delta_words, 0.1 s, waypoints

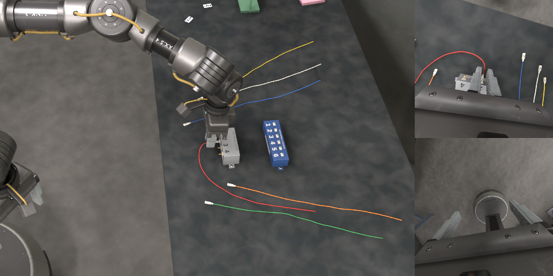R -352 1047 636, 0 100 0, -51 0 -86, 110. L 34 1191 965, -10 99 -1, -12 0 99, 12. Camera 1229, 2 78 63, 100 -2 0

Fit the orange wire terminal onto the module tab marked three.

R up 1 away 1 L right 1 up 1 away 1 ccw 1 close 1
